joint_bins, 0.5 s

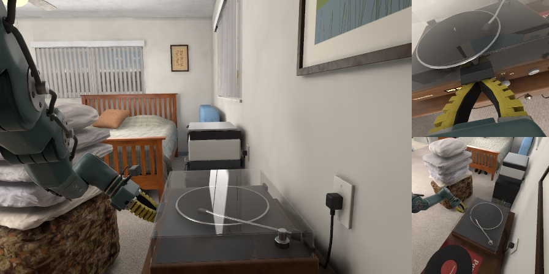R joints -15 43 7 11 -48 -82 -59, 500 -86 68, 0 -77 -64, -100 0 0, 0. Torso joints 401. Camera -190 -201 415, 98 -4 -17, -4 -100 -2

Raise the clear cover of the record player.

132 75 191 184 135 90 77 1 130
